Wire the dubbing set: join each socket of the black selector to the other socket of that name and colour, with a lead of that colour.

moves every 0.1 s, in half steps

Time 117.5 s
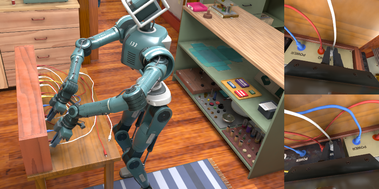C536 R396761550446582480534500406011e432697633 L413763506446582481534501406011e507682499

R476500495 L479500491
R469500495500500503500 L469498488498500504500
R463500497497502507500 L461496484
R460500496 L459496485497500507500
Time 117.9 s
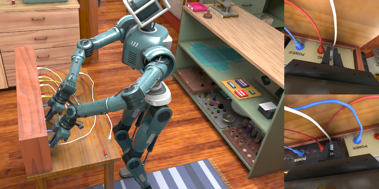C536 R395761549446582480535500406011e433698632 L411763505447583481534500406011e504683500

R456500497 L457494484
L458494483
L458494483
R463500500499502508500
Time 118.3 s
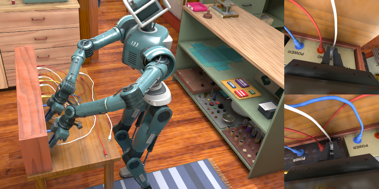C536 R394761549447582480535500406011e434698631 L410763505448583481534500406011e502683500

R463500500
hold
R466500500497502507500 L466494487
R480500500500502503500 L481498491498500504500
R496500501500500500510 L496500498498500501510
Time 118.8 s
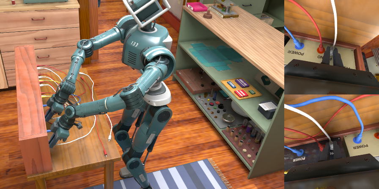C536 R394761549447582480535500406011e433698632 L410763505448583481534500406011e503682500

R498500501502500499506 L499500498498500501507
L500502500
hold
R503498500
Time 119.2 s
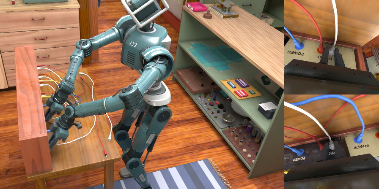C536 R393761549447583480535500406017e433698632 L410763505448583480534499406018e503682500

R501496502 L503496500
R502488503 L504490502
R509478506e490478507 L508480504
R513470511500502500500 L512474506
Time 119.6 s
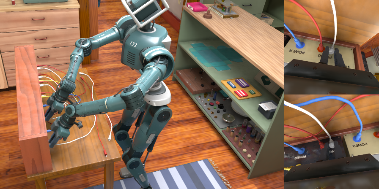C536 R395758550447583480535500406017e432696633 L411761505448583480534499406018e505681499

R513462528500508500500 L516476505
R514456547500514500500 L519482506502498499500
R516452567500518500500 L519488506502496499500
R517452579500522500503 L524492505500494500518
